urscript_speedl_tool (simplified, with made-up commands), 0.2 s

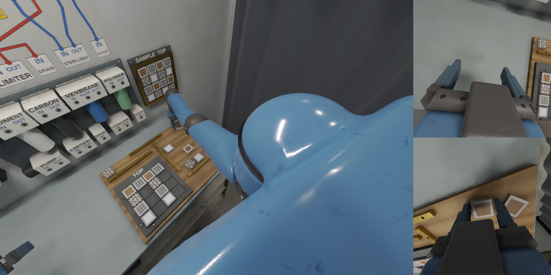R -181 708 683, 0 100 0, 80 0 59, 57. L -563 551 -5, -44 80 41, 68 0 74, 94. Base. Camera 744, 0 77 63, 100 0 0

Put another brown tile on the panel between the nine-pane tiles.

right: speedl(in_tool([-0.001, -0.001, 0.002, 0.00, 0.00, 0.00]), a=5)
right: rq_move(210)
left: speedl(in_tool([0.000, 0.000, 0.000, 0.00, 0.00, 0.00]), a=5)
left: rq_move(0)
set_base([0.000, 0.000, 0.00])
